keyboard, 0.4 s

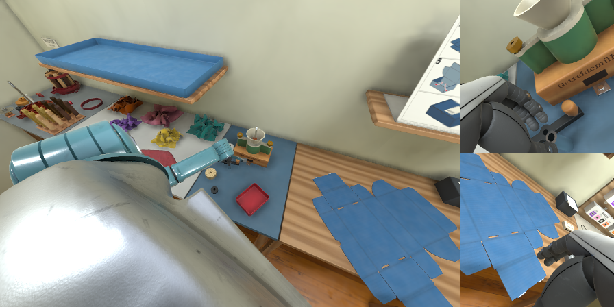R 531 545 -125, 0 100 0, 73 0 68, 96, tips 15 -12 123, 21 106 124, 4 106 125. L -5 627 481, 0 100 0, -8 0 -100, 27, tips 16 -26 124, 24 -67 125, 6 -68 125. Base. Head 47 50. Camera 699, 0 77 64, 100 0 0

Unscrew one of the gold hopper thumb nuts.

L> d8 r50 w18 e14 z16 thumb 0 3 0 index 0 -3 0 middle 0 -3 0
